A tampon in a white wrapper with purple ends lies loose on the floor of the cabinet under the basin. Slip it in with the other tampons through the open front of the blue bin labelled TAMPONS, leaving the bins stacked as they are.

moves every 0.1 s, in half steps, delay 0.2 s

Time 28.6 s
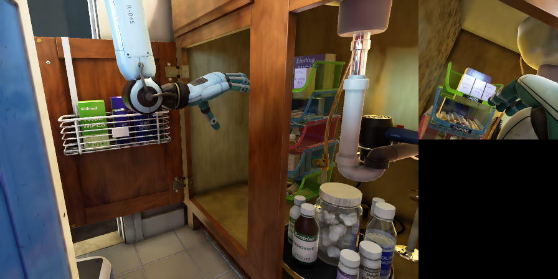C514 R512522424559562552564425515114t518488647i525624648m505624649r485625645l467622623e441405375

hold
hold
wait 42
done
